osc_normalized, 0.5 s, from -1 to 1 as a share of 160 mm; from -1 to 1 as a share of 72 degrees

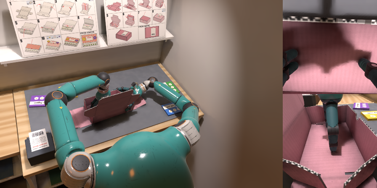R 545 -132 54, -3 93 -37, 100 3 1, 126, tips 0 -85 138, 12 83 140, -12 82 141. L 549 -22 27, 1 0 -100, 5 -100 0, 101, tips 0 57 145, 12 -61 145, -12 -61 145. Base. Camera -293 276 1024, 60 -40 -69, -44 -89 13

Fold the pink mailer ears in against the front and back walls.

[0.025, 0.015, 0.000, -0.002, 0.002, 0.020, -1.00, 0.000, 0.016, 0.012, 0.000, -0.027, 0.013, 0.000, -0.014, 0.008, -0.002, 0.017, 0.335, 0.000, 0.000, 0.000, -0.52, 0.000, -0.017, 0.005, 0.000, 0.013, 0.007, 0.000, 0.009, 0.007, 0.000, 0.000, 0.000]
